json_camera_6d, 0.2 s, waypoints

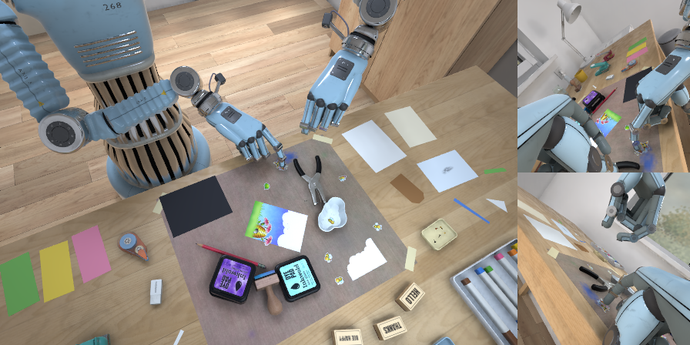R 3 -48 775, 16 62 77, 82 36 -45, 73, tips 16 23 126, 16 155 127, 7 69 81, -9 63 72, -21 61 63. L 121 -113 683, -2 49 87, 55 -72 42, 0, tips 16 -72 126, 17 -106 127, 7 -69 81, -9 -63 72, -21 -61 62. Camera 641, 4 -51 -86
{"right": {"position": [0.003, -0.048, 0.775], "rotation": [0.552, -0.702, 0.449, 0.819, 0.357, -0.449], "gripper": 0.073, "thumb": [0.016, 0.023, 0.126], "index": [0.016, 0.155, 0.127], "middle": [0.007, 0.069, 0.081], "ring": [-0.009, 0.063, 0.072], "little": [-0.021, 0.061, 0.063]}, "left": {"position": [0.121, -0.113, 0.683], "rotation": [-0.832, -0.494, 0.254, 0.555, -0.721, 0.416], "gripper": 0.000, "thumb": [0.016, -0.072, 0.126], "index": [0.017, -0.106, 0.127], "middle": [0.007, -0.069, 0.081], "ring": [-0.009, -0.063, 0.072], "little": [-0.021, -0.061, 0.062]}}

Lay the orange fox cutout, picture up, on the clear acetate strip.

{"right": {"position": [0.003, -0.047, 0.777], "rotation": [0.552, -0.702, 0.449, 0.819, 0.357, -0.449], "gripper": 0.073, "thumb": [0.016, 0.022, 0.126], "index": [0.016, 0.155, 0.127], "middle": [0.007, 0.069, 0.081], "ring": [-0.010, 0.063, 0.073], "little": [-0.020, 0.061, 0.063]}, "left": {"position": [0.122, -0.113, 0.683], "rotation": [-0.832, -0.494, 0.254, 0.555, -0.721, 0.416], "gripper": 0.000, "thumb": [0.016, -0.072, 0.126], "index": [0.017, -0.106, 0.127], "middle": [0.007, -0.069, 0.081], "ring": [-0.010, -0.063, 0.071], "little": [-0.020, -0.061, 0.062]}}
